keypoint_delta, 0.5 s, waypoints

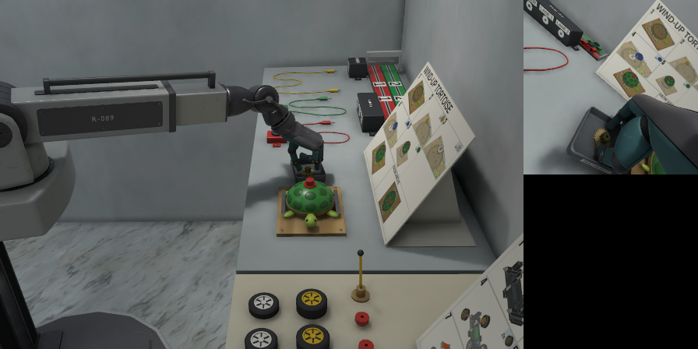R 89 715 1228, 0 100 0, 100 0 -4, 14, tips 15 24 122, 15 71 123, 6 35 85, -9 31 75, -18 31 65. Base. Camera 744, -2 51 86, 100 5 0

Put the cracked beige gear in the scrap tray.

R474417501490500500511500499t501494500i500506500m500501502r500500502l500501506
